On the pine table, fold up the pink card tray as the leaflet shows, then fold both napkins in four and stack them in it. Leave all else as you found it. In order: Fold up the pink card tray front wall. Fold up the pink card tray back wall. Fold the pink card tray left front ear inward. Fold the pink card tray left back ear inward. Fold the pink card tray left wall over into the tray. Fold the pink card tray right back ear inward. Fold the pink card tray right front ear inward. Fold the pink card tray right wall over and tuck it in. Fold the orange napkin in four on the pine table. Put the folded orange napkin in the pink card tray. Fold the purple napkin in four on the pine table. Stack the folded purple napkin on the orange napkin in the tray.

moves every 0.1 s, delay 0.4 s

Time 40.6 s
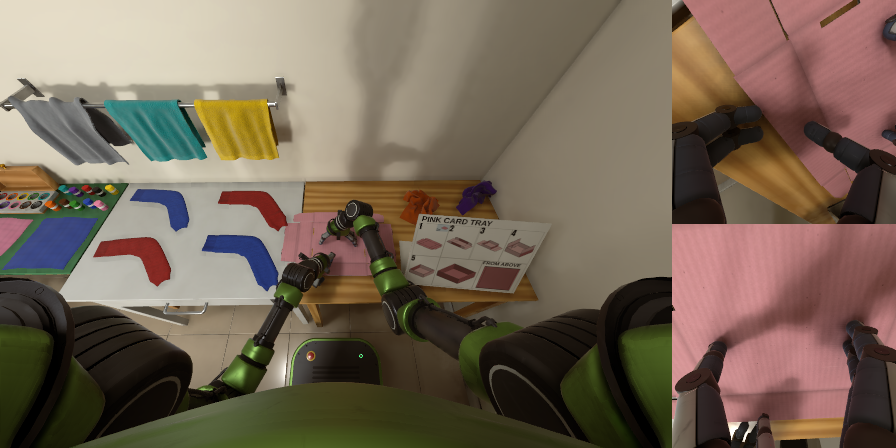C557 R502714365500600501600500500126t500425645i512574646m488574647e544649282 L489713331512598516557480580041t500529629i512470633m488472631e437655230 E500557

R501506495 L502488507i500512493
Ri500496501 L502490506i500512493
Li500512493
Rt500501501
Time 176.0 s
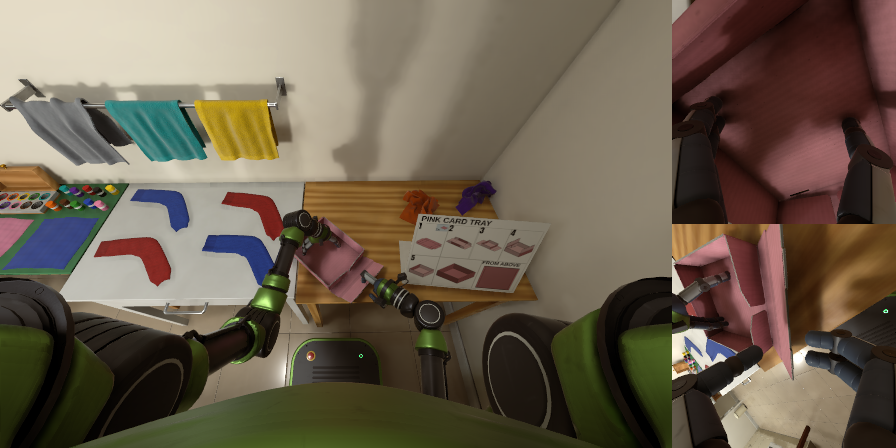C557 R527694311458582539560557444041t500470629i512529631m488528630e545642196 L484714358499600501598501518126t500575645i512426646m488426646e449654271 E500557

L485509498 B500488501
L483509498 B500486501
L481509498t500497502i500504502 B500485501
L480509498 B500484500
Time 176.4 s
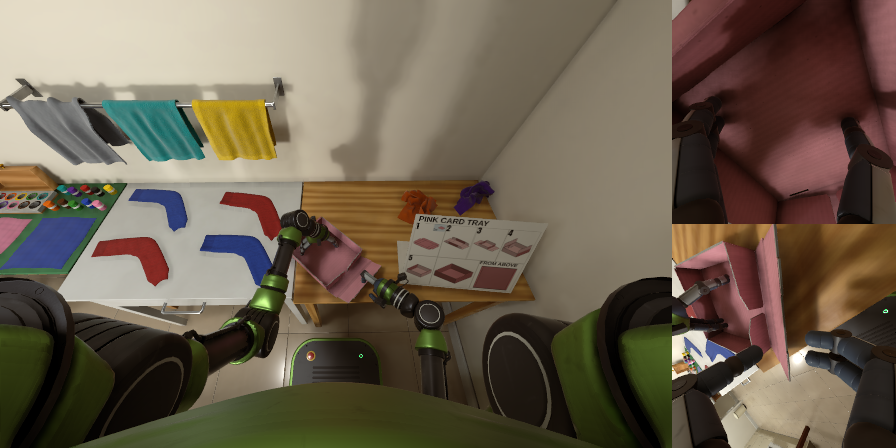C557 R527694311458582539560557444041t500470629i512529631m488528630e546642196 L481714358499600501598501518126t500574645i512425646m488425646e449654270 E500557

L479509498t500497502m500505502 B500484500
L479509498m500506502 B500484500
L479509498t500498501i500505502 B500485501
L480509498 B500485501
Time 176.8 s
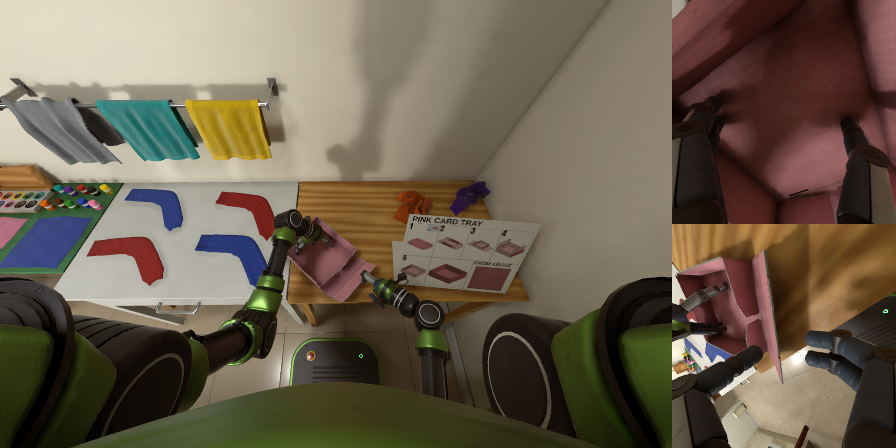C557 R527694311458582539560557444041t500470629i512529631m488528630e545642197 L476714359499600501598500518126t500574646i512425646m488425646e447654270 E500557

L481509498 B500486500
L482509498 B500487500
L484509498t500498500 B500489500
L486509498 B500491501
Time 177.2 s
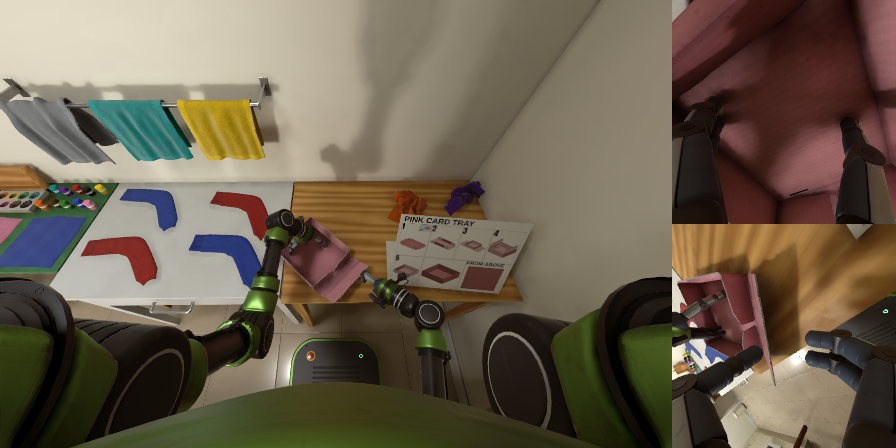C557 R527694311458582539560557444041t500470629i512529631m488528630e545642197 L469714359500600501598500518126t500575646i512426647m488426647e446655269 E500557

L489509498m500505502 B500493501
L491509498i500503501 B500495500
hold
Lt500496502
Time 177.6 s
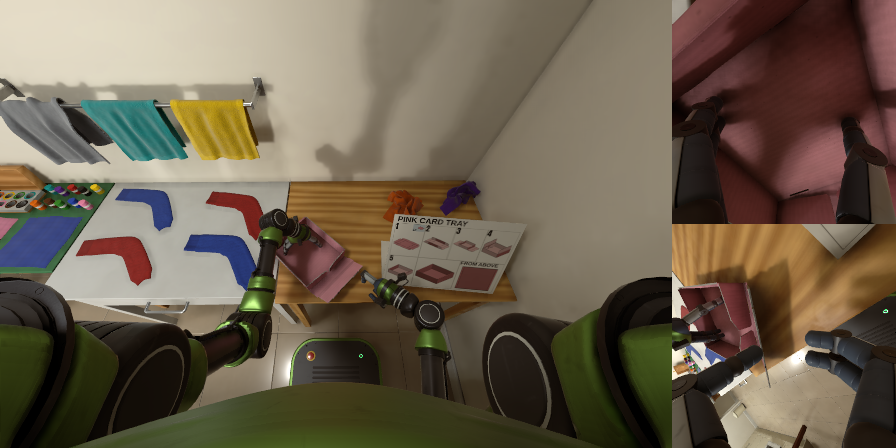C557 R527694311458582539560557444041t500470629i512529631m488528630e545642196 L463714359499600501598501518126t500576645i512427647m488426647e444655269 E500557

Li500501500
Lm500503501
Lt500494503m500502501
Li500499500
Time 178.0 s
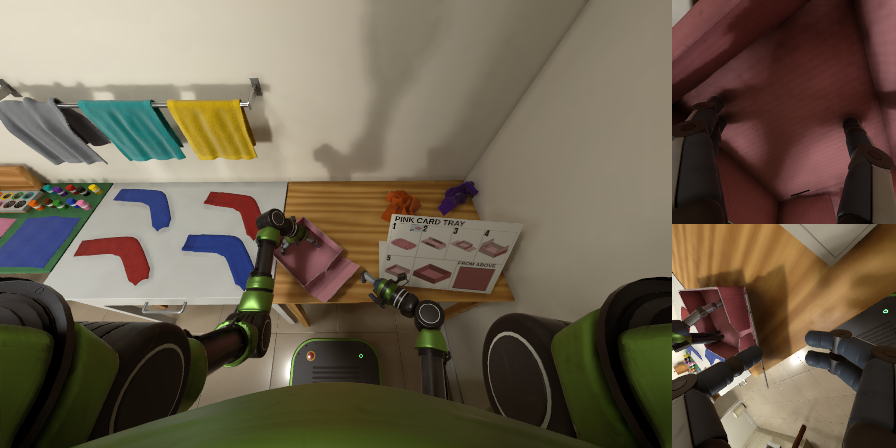C557 R527694311458582539560557444041t500470629i512529631m488528630e545642197 L461714358498600501598502518126t500577644i512428647m488428647e444655269 E500557

Lt500493503m500501501
Lt500493503i500499500
Lt500493503i500498499m500501500
Lt500493503m500501500
Lt500492503
Lm500501500
Li500498500m500501500
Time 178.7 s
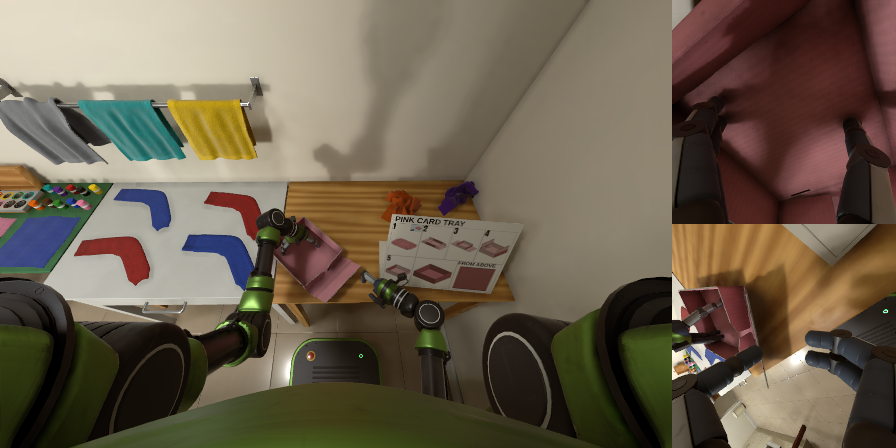C557 R527694311458582539560557444041t500470629i512529631m488528630e545642196 L462714358499600500598501517126t500576645i512427647m488427647e444655269 E500557

Lt500492503m500500501
R498501500t500501500i500499500 L499500500500500500500i500498500m500500501
R493506497t500504498i500497499m500497499 Lt500492503
R487510494t500504500i500496500m500496500 Lt500492503
R483513491500501499500t500503499i500497499m500497499 Lm500501500
R482514489t500500501i500500501m500500501
R482515489499501499500t500501500i500499500m500499500 L499502499t500495502i500501500
R483516491500500500500t500505498i500496499m500496499 Lt500496502
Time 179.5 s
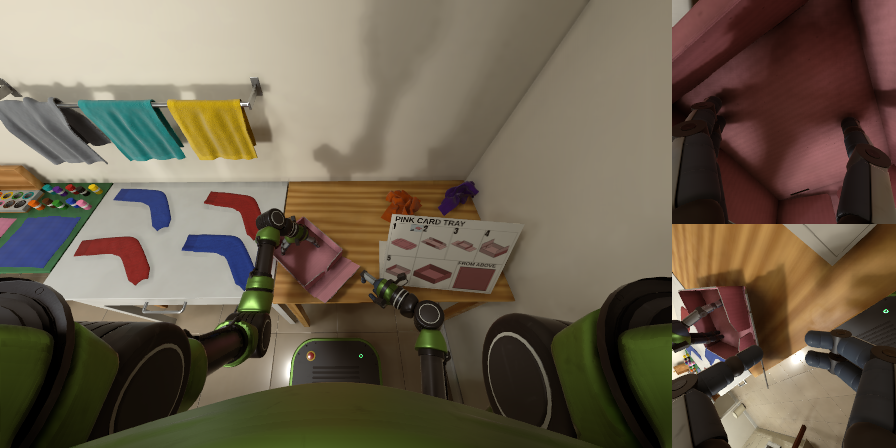C557 R526695311458582539560557444040t500471629i512528630m488528630e546642196 L462714358499600501599501517126t500574646i512425647m488426647e444655269 E500557

R484518495503500503500t500504500i500495500m500495500
R486520499506500506500t500504501 Lt500497501i500501500m500502500
R488522502509500509500t500503502i500496501m500496501 Lt500498501
R490522504510500510500t500504501i500495501m500496501
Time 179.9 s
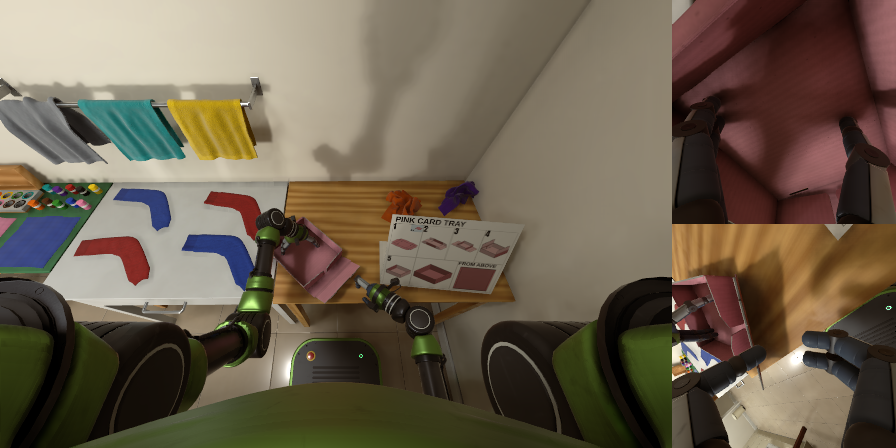C557 R520700308459583539560556443034t500474629i512525630m488526630e558640193 L462714358500600501598500517126t500573646i512425646m488426647e444655269 E500557

R490522504510500510500t500505500i500495500m500495500
R489520506509501509500t500502499i500498499m500498499 Lt500499500
R486514511t500506497i500496498m500495498
R483507515503501504500t500506497i500496498 Lt500499500
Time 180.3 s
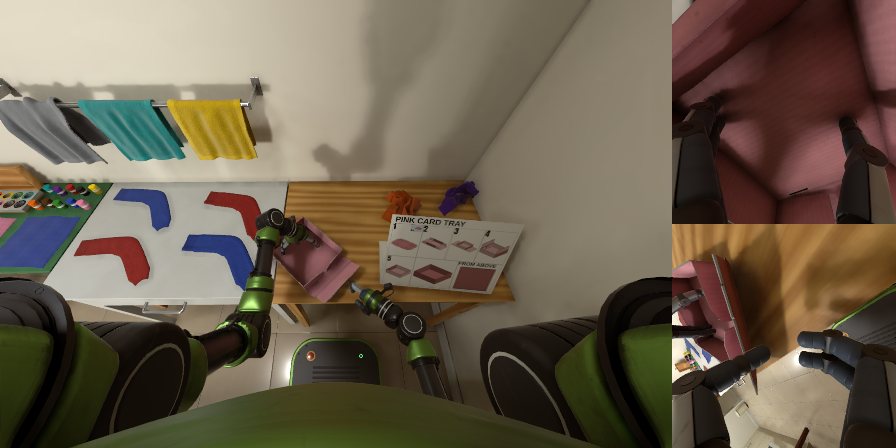C557 R516706307454577544556563447024t500479629i512520631m488520630e561641195 L462714358500600501598500517126t500573647i512425646m488426646e444655269 E500557

R484498515502500502500t500504498i500497499m500497499 Li500501501
R486492512t500496501i500503501m500503501 Lt500500501m500500501
R488487511t500492503i500506502m500506502
R489484510t500491503i500507502m500507502 Lt500500501
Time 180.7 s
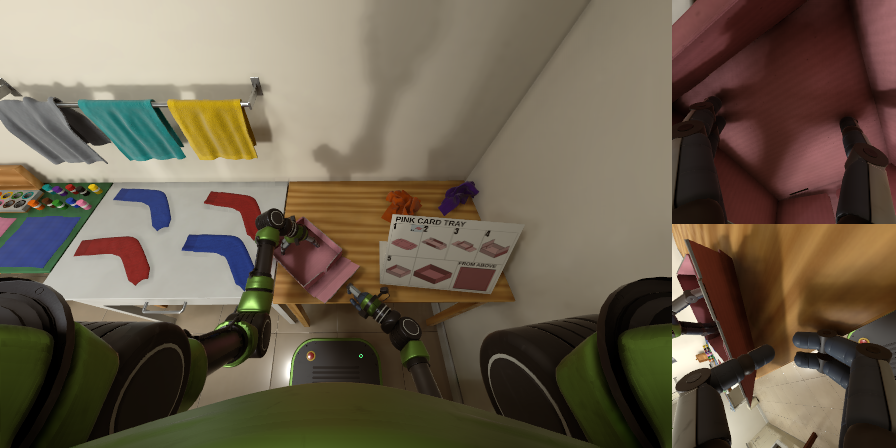C557 R512712310448569551550573453015t500484628i512516630m488516629e564644200 L462714358500600501598500517126t500574646i512425646m488427646e444655269 E500557

R488484510t500491502i500506501m500506501 Lt500500499i500501500
R488484510500500501500t500491501i500506500m500505500 Li500501500
R488484511t500491501i500505500m500505500
R488485512501500501500t500492500i500505500m500505500 Lt500501499
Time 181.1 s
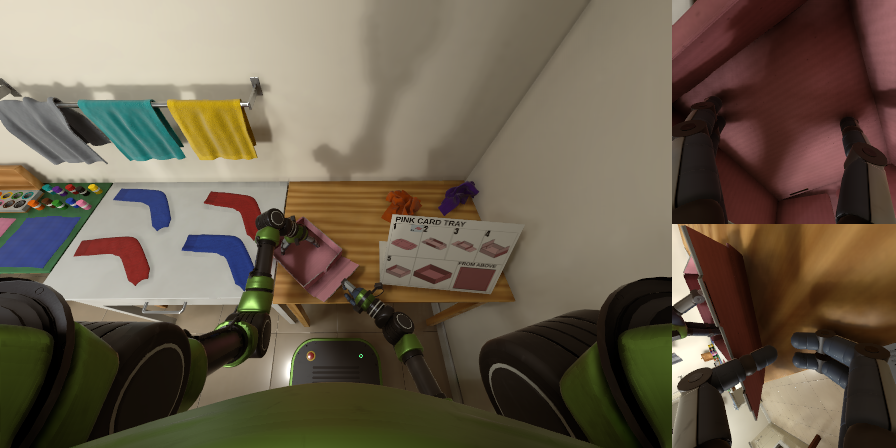C557 R508710314447567551549574453016t500483628i512516630m488517630e567646203 L462714358500600501598500517126t500574647i512426647m488426647e444655269 E500557

R487486513t500492500i500505500m500505500 Lm500500499
R486487513
R485489513
R484490514t500499500 Lm500499500
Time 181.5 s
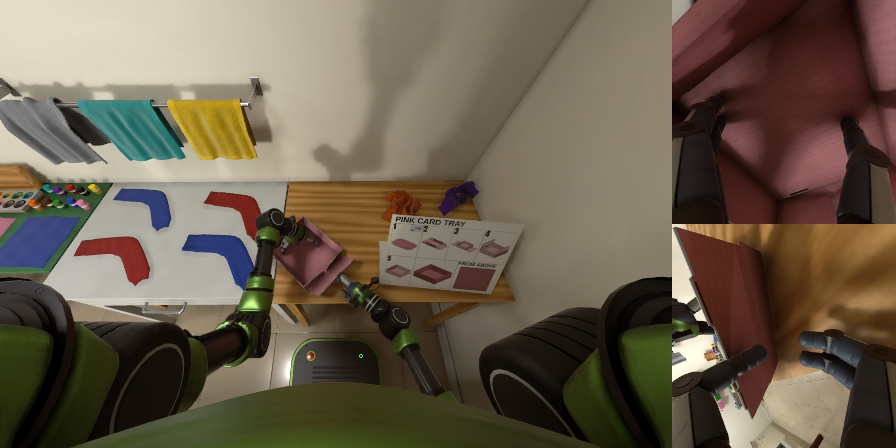C557 R504705317446567551548574453033t500473630i512523631m488523631e569647206 L462714358499600501598501517126t500574646i512426647m488426647e444655269 E500557

R482491516 L500501499
R480492518t500501500
R479495519t500502500
R480498518t500502500
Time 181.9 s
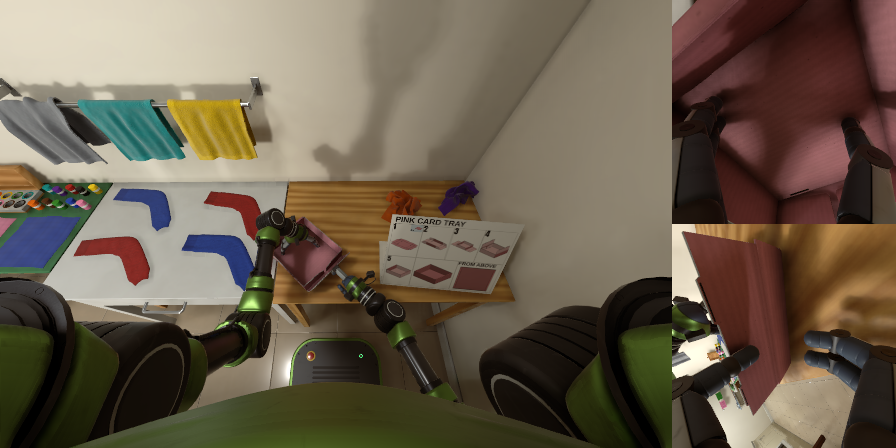C557 R500701321446566552548575454044t500466630i512528631m488528631e571648209 L462714358499600501598501517126t500575645i512426647m488427646e444655269 E500557

R483501516t500502500
R485504513t500499500i500502500m500502500
R487508511t500499500
R489511509 Lt500501501
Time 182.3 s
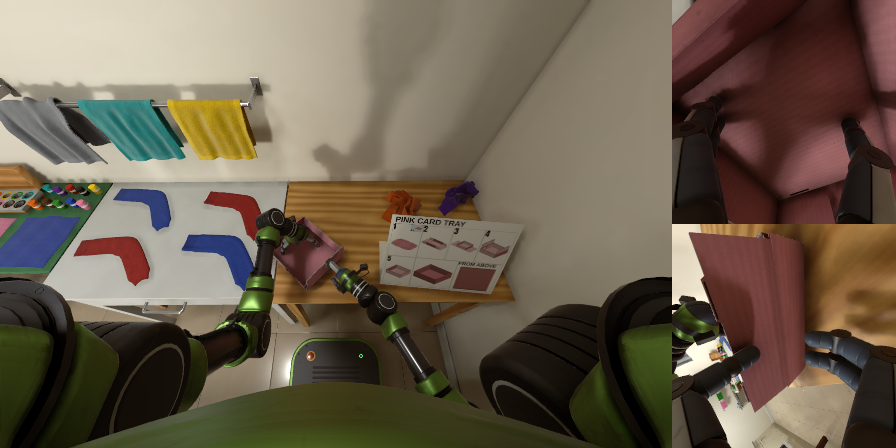C557 R493698327446566552548575454043t500468629i512528631m488528631e570651218 L462714358499600501598501517126t500575645i512426647m488426647e444655269 E500557

R492510506497500497500t500498501
R494509504494500494500
R496506502492500491500
R497505502491500490500 Lt500500499
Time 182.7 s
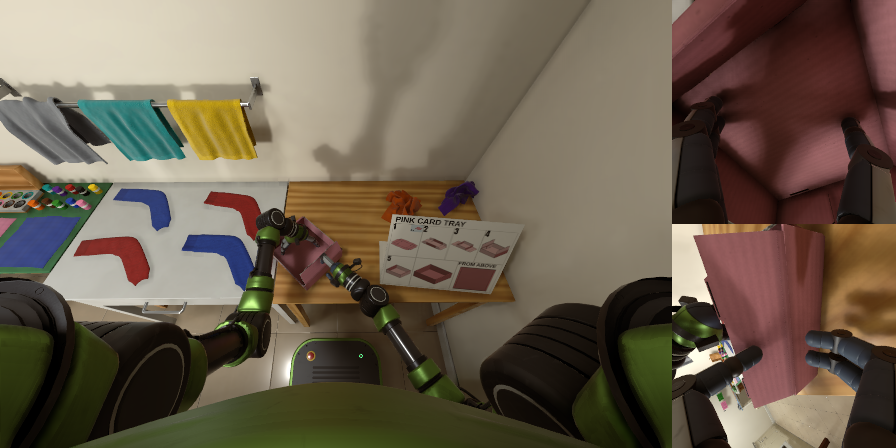C557 R488699332446566552548575454043t500470628i512530631m488529631e568653223 L462714358499600501598501517126t500575645i512426647m488426647e444655269 E500557

R498505501490500490500t500500502 Lm500501500
R499505502490500489500t500500501i500499500m500499500
R499506501490500489500t500503499i500497499m500497499
R500506501490500489500t500505498i500496499m500496499
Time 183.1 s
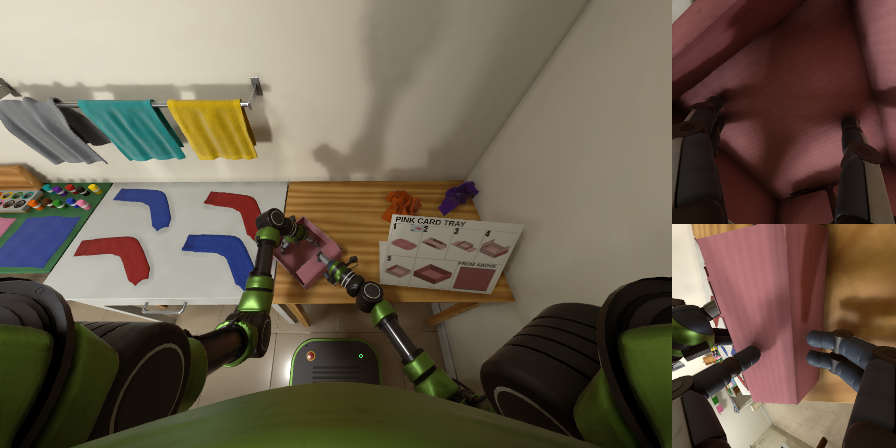C557 R487702333450572548552570450045t500468629i512530631m488530631e567654226 L462714358500600501598500517126t500575646i512426647m488426647e444655269 E500557

R500506501489501489500t500502500i500499500m500500499
R501506500489501489500m500501501
R501506500489501489500t500501501
R501506500489501488500t500500501i500499500
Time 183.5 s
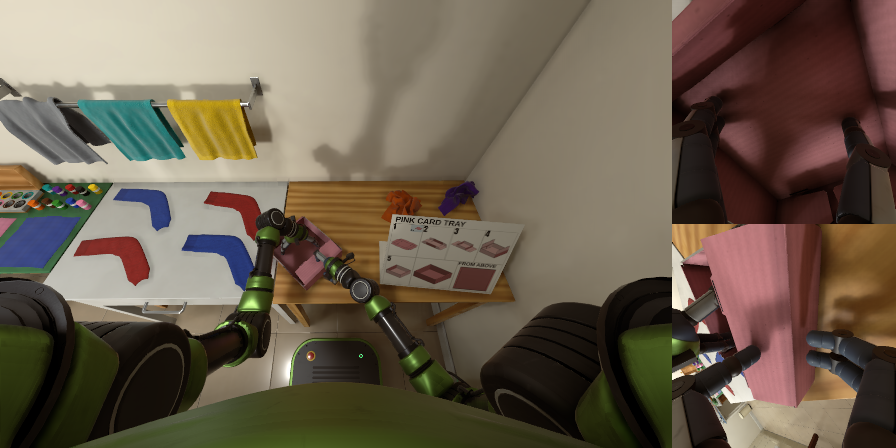C557 R486703334458581540559558444043t500468629i512529630m488528630e565655230 L462714358499600501598501517126t500575645i512426647m488426646e444655269 E500557

R501507500487500486500t500502499i500498499m500498499
R501507500487500486500t500506498i500495499m500495498 Lm500501501
R501506500490500489500t500508497i500494498m500494498
Ri500496499
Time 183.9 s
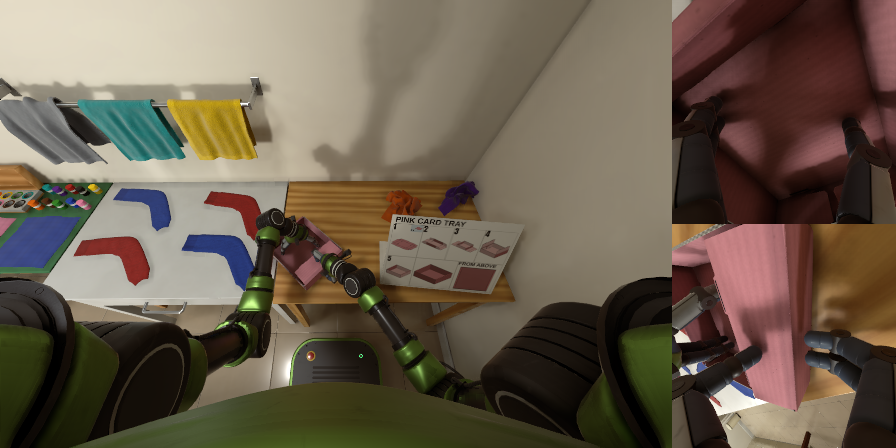C557 R486705334467589531564545438042t500469629i512528631m488529631e563656235 L462714358499600501598501517126t500576645i512426647m488426646e444655269 E500557

Rt500499502i500503501m500502501
Lt500499500
R502501498t500497503
Rt500497503
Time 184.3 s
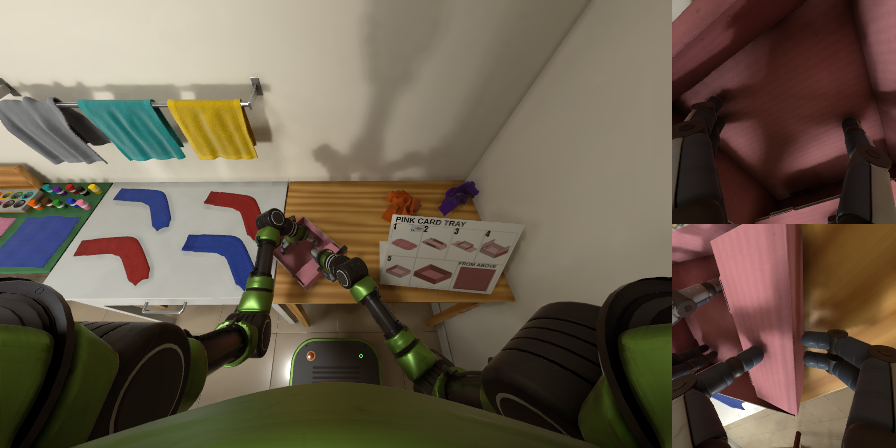C557 R486706334479596520569529434033t500473627i512523629m488524629e559657240 L462714358499600501598501517126t500576645i512426647m488426647e445655268 E500557

Rt500498502 Lt500499501
Li500500499m500502500
R500502500497500498500
R500504500494500494500i500499500m500499500
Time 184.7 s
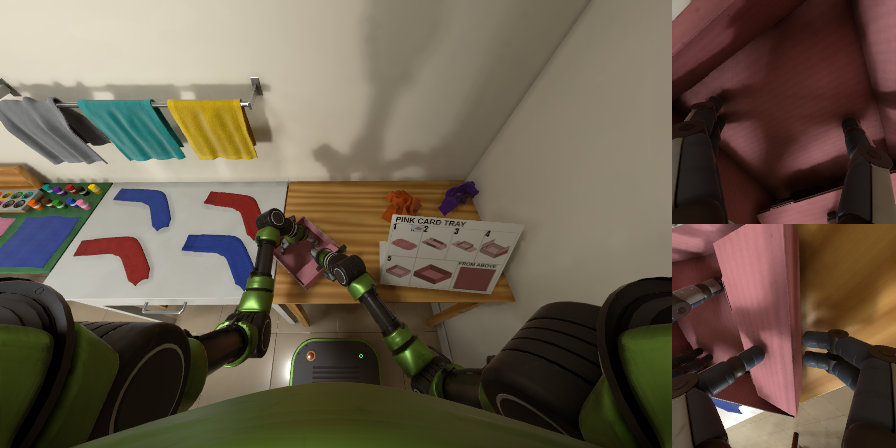C557 R486706334481596519570527434038t500472629i512527630m488527630e559657241 L462714358499600501598501517126t500575645i512426647m488426647e444655269 E500557

R500506500492500491500t500503499
R500508500491500490500t500505497i500497499m500497499 Li500500501
R501509499491500490500
R502509498491500491500t500504499 Lm500501501
R503509497492500492500
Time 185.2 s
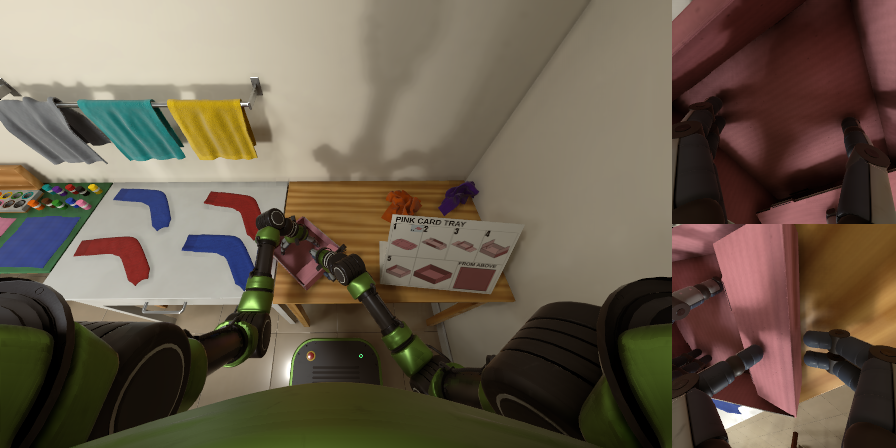C557 R486707334483597516570523433039t500471630i512527630m488527630e557657243 L462714358499600501598501517126t500575646i512426646m488426646e444655269 E500557

R503509497494500494500
R503508497495500495500
R503508496
R503506496497500497500
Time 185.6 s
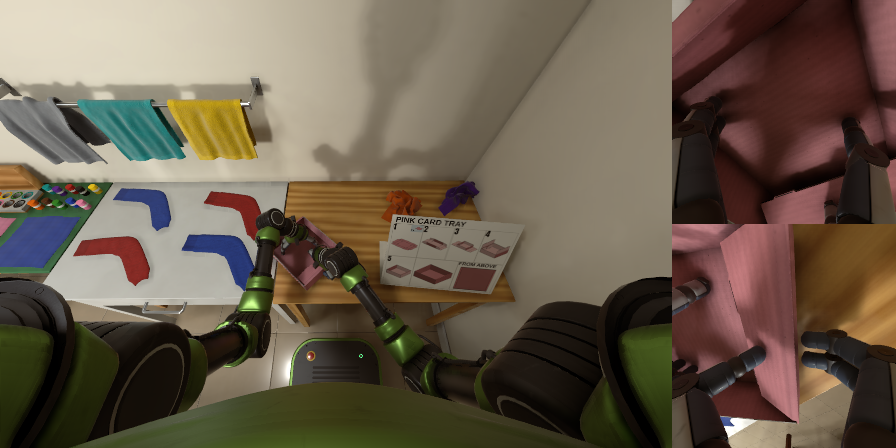C557 R487709334493600507572509431033t500474628i512524630m488524629e553657248 L462714358499600501598500517126t500575646i512426647m488426646e445655268 E500557

hold
hold
hold
R502503498
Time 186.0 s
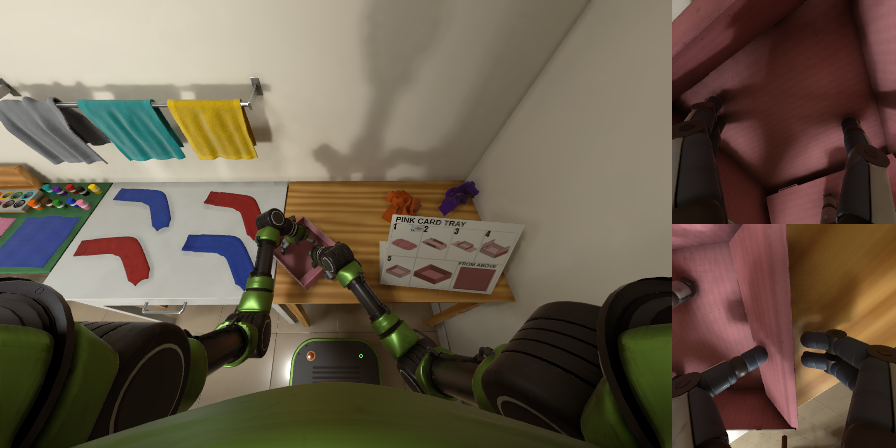C557 R487711333498600502572503431032t500475628i512524630m488524629e552657250 L462714358499600501598501517126t500575646i512426647m488426647e445655268 E500557

hold
hold
R502503498500500500500
hold
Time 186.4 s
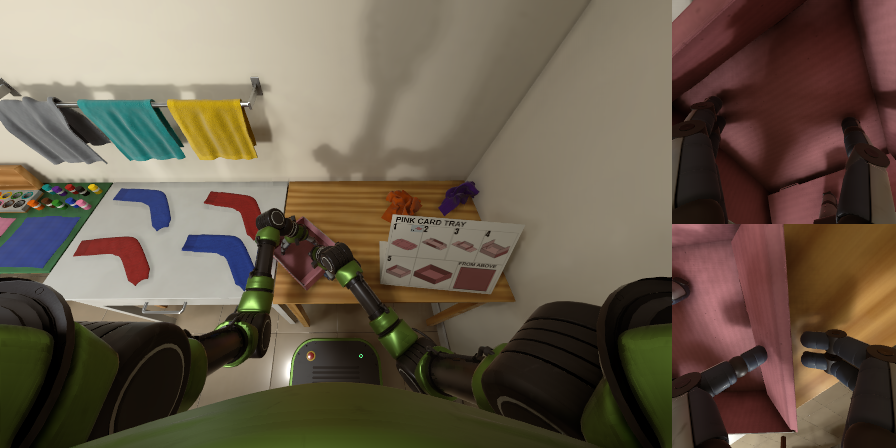C557 R487711333499600501572501431032t500475628i512524630m488524629e552657251 L462714358499600501598501517126t500575646i512426647m488426647e445655268 E500557

Lm500501500
Lm500501500
Lm500500499
Lt500498500m500499500
Lm500500501
Lm500500501
hold
Lt500499501m500501500
hold
Li500501500
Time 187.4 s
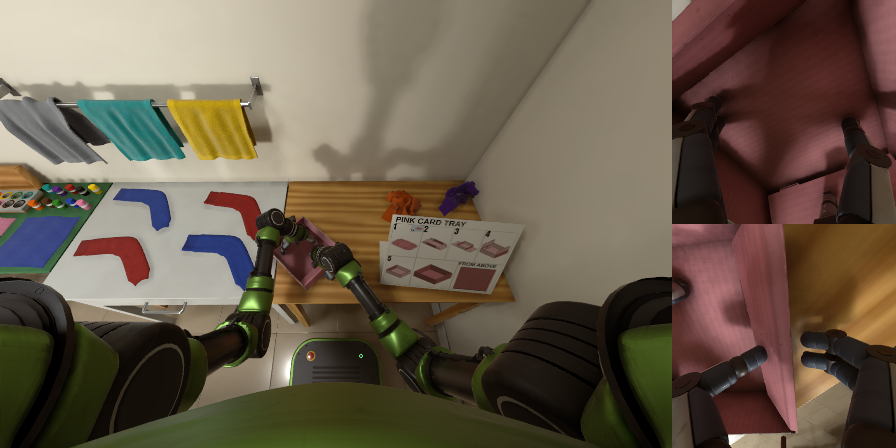C557 R487711333499600501572502431032t500475628i512524630m488524629e552657250 L462714358499600501598501517126t500575645i512426647m488425647e445655268 E500557

hold
hold
hold
hold
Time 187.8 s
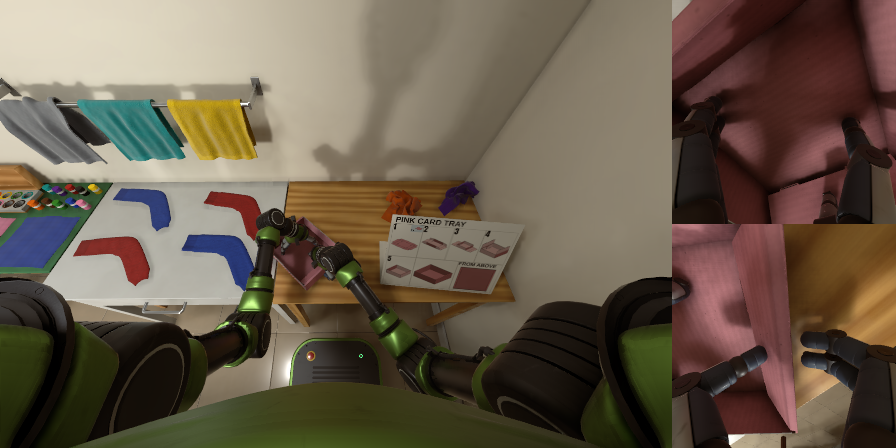C557 R487711333499600501572502431032t500475628i512524630m488524629e552657250 L462714358499600501598501517126t500575645i512426646m488426647e445655268 E500557

hold
hold
hold
Lt500498501
hold
Lm500501500
hold
hold
hold
hold
hold
hold
Lm500501501
Li500501501
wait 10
Li500501500
hold
hold
hold
hold
hold
hold
hold
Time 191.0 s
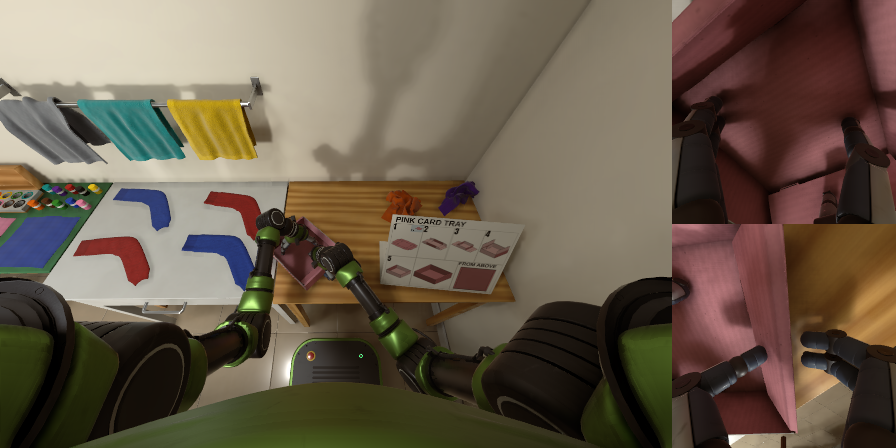C557 R487711333499600501572502431031t500475628i512524630m488524629e552657250 L462714358499600501598501517126t500575646i512426647m488426647e445655268 E500557

Lm500502500
hold
hold
Lm500501500
hold
hold
hold
Lm500501501
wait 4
R502501497
R503500497500500500500
R504500496
R504499496
R504500496
R504501496
R503502496 Li500500501
R503503496 Li500499500
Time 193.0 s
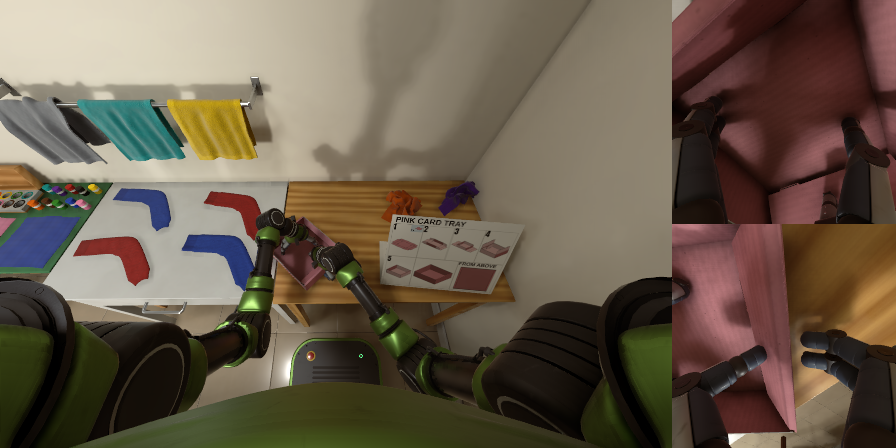C557 R488711333499600501572502431033t500474628i512524630m488524629e552657250 L462714358499600501598501517126t500575646i512426647m488426647e445655268 E500557

Rt500502499 Li500499500m500500501
Li500500499
Lm500499500
hold
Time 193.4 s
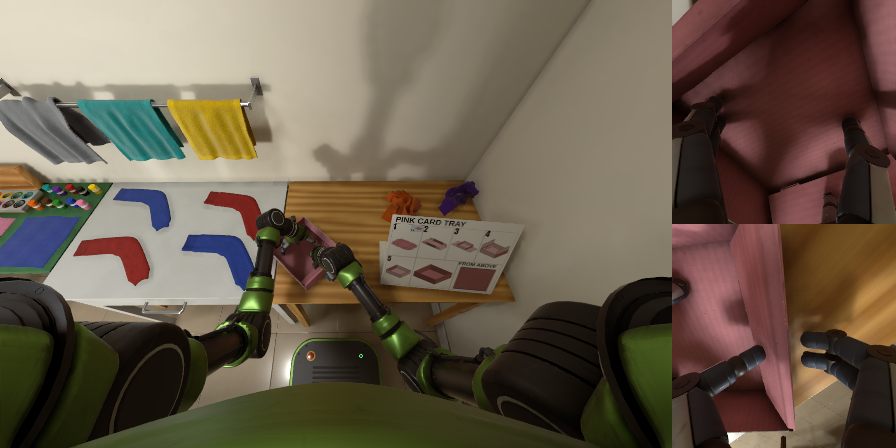C557 R488711332499600501572502431033t500473629i512524630m488524629e552657249 L462714358499600500598501517126t500576645i512426647m488427647e445655268 E500557

Lm500500499
hold
hold
hold
Lt500497501i500500501
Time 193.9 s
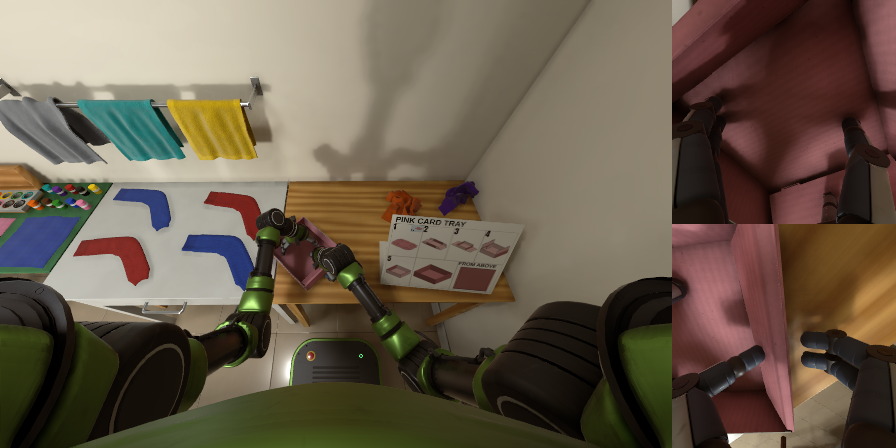C557 R488711332499600501572502431034t500473628i512524630m488524629e553657249 L462714358499600500599501517126t500576645i512426646m488426647e445655268 E500557

Lm500499500
hold
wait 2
Li500501500
hold
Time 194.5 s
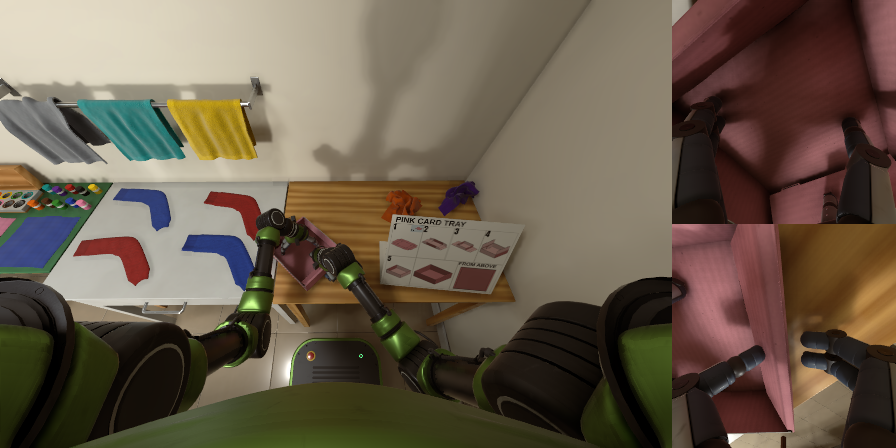C557 R488711332499600501572502431034t500473628i512524630m488524629e553657249 L462714358499600500599501517126t500575645i512426647m488426646e444655268 E500557

Lm500501500
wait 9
Lt500496502
hold
Lm500501501
hold
Li500501500
hold
hold
hold
hold
hold
hold
Lt500496501i500501501
hold
Lm500501500
hold
hold
hold
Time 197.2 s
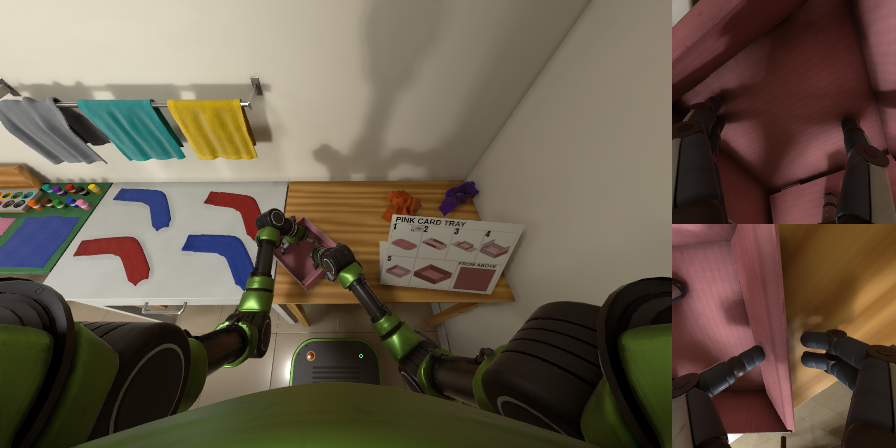C557 R488711332499600501572502431034t500473628i512524630m488524629e553657249 L462714358499600501599500517126t500575645i512426646m488426647e445655268 E500557

hold
Lt500497501
Li500501500
hold
Lt500498502
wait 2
R501499498501500501500
R501496499502500502500
R500494500503500503500
R500493500503500503500t500503499i500499500m500499500
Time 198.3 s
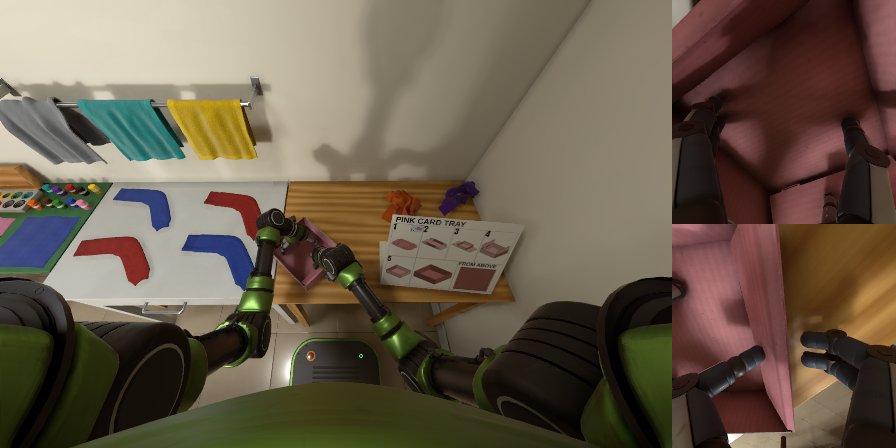C557 R488711332499600501572502431034t500473628i512524630m488524629e553657249 L462714358499600501598500517126t500575646i512426647m488426647e445655268 E500557

R500493499504500504500 Lt500497500
R501493499504500505500
R502494498505500505500t500503500i500499500
R503495497505500505500t500503500m500499500
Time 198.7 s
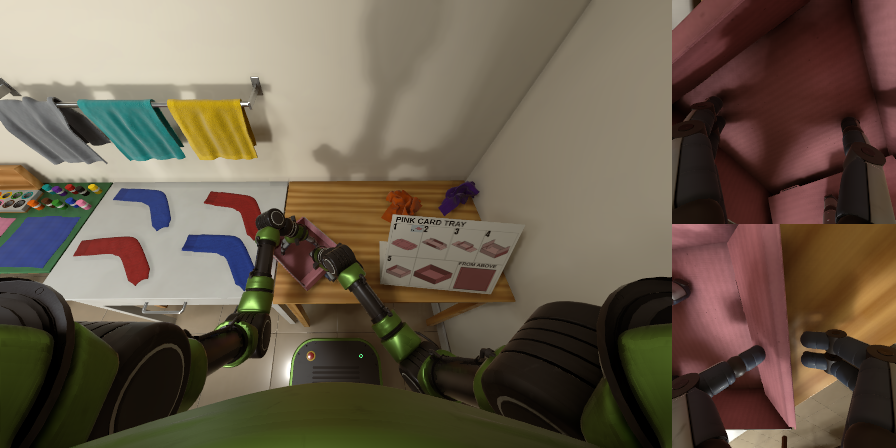C557 R488710332497600503572505431034t500473628i512524630m488524629e554657248 L462714358500600501598500517126t500575646i512426647m488426647e445655268 E500557

R502497497505500505500 Lt500498501
R502498498504500504500i500499500
Rt500503499m500499500 Lm500501501
Ri500499500
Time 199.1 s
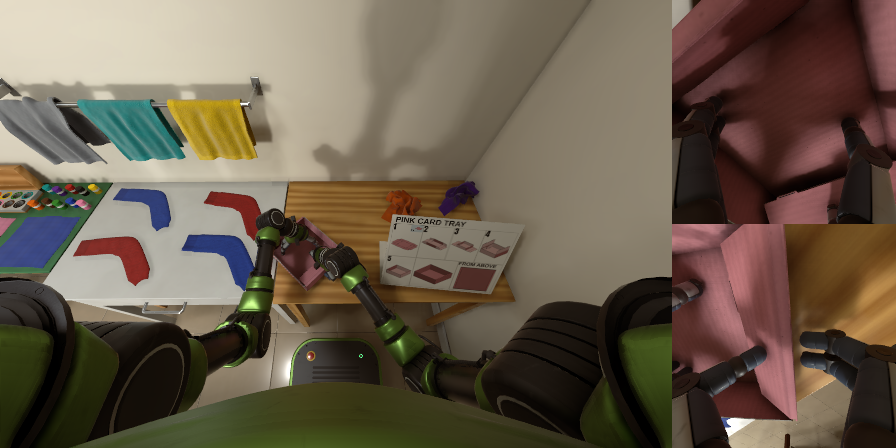C557 R488708332492599507572510431032t500474628i512523630m488523629e555657246 L462714358499600501598500517126t500575645i512426647m488426646e445655268 E500557

R501500499t500500501i500501501m500501501
hold
Rt500499502
Lt500497502i500500501
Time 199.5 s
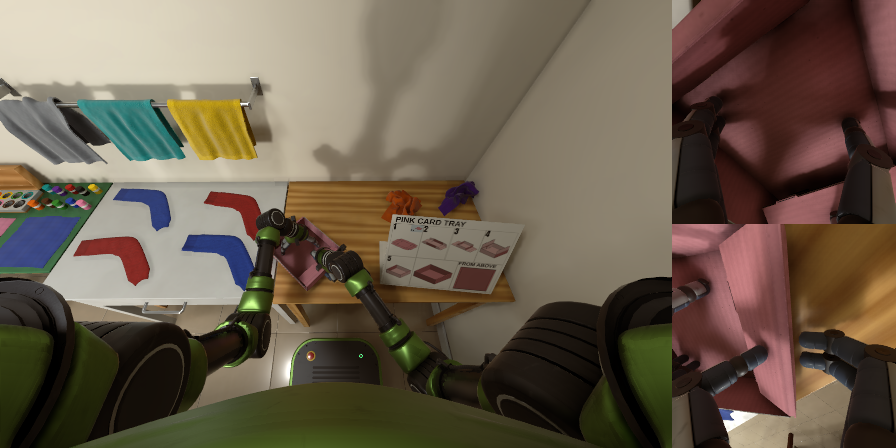C557 R488707332488599512571517432030t500476628i512522629m488522629e557657243 L462714358499600501598501517126t500575645i512426647m488426647e444655268 E500557

R500500499502500503500t500501500i500499500m500499500
R500498499507500507500t500504498i500497499m500498499 Lm500501500
R500497499511500511500
R500495499513500514500m500498500
R500496499512500512500m500498500 Li500500499
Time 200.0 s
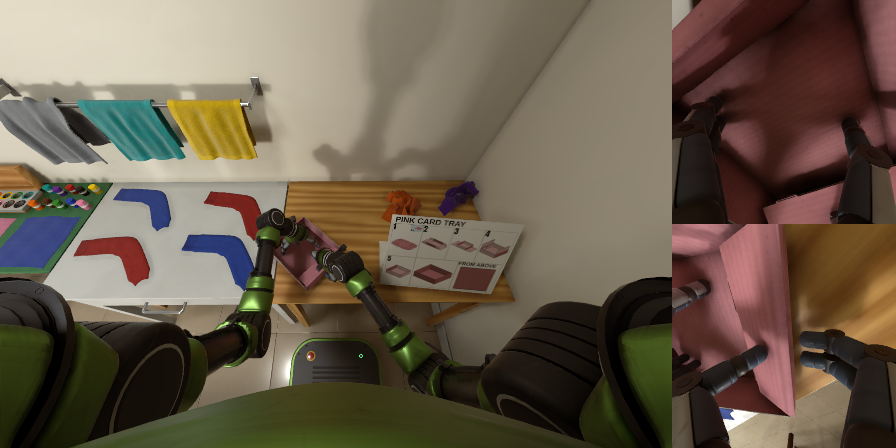C557 R488707332488598512571517432031t500475630i512523630m488523630e558657242 L462714358499600500598501517126t500575646i512426647m488426647e444655269 E500557

R500497500508500509500t500502500i500499500 Lt500498501
R499499501502500502500i500498500m500498500
R497501502495500495500t500502500
R497503503490500490500t500503499i500497499m500497499 Lt500498500
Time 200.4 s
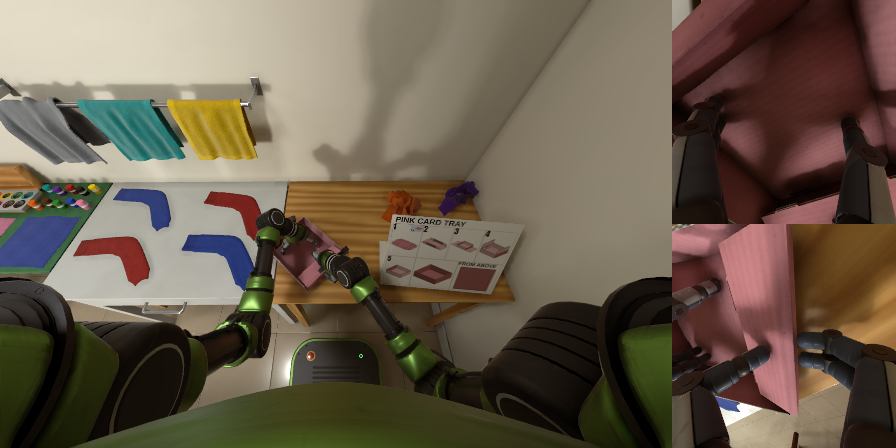C557 R488705332477595522568532435025t500478628i512521630m488521630e562656236 L462714358499600501599501517126t500575646i512426647m488426647e444655268 E500557

R498504502488500487500t500502500i500498500
R499506501488500487500i500498500m500498500 Lm500500499
R500507500489500488500
R500508499490500489500i500498500
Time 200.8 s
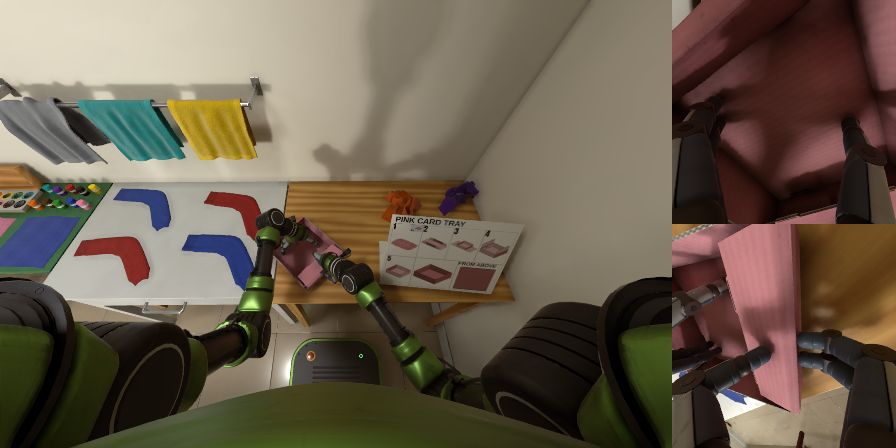C557 R488705333475594524568535435024t500479628i512520630m488520630e561657237 L462714358500600501598500517126t500575646i512426646m488426647e444655269 E500557

R501508499490500489500t500502500 Lm500500501
R501509498490500489500m500499500 Lm500500501
R502509498490500490500
R502508497491500491500
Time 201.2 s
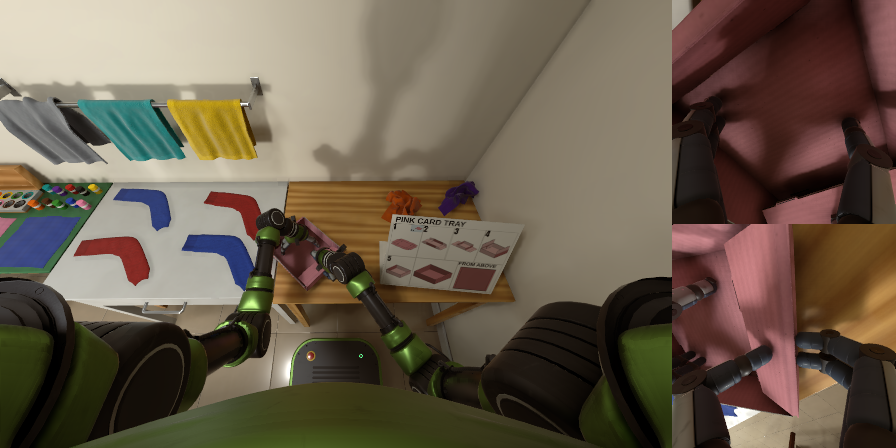C557 R487707333487598512571517432021t500480628i512519630m488519630e556657244 L462714358499600501599501517126t500575645i512426646m488426646e444655269 E500557

R502507497492500492500
R502506497494500494500
Rt500500501 Li500501501
Lt500497502
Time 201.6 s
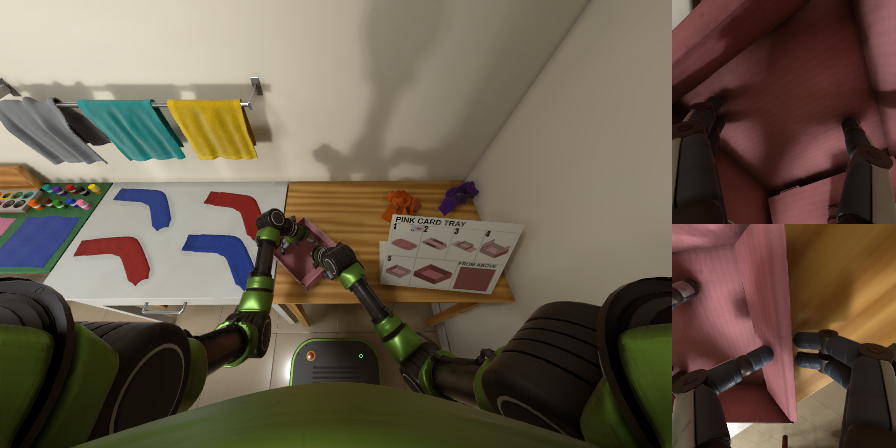C557 R488709333498600502572502431019t500481627i512517630m488518630e552657250 L462714358499600501599501517126t500575645i512426646m488426647e445655268 E500557

hold
Lm500501500
hold
hold
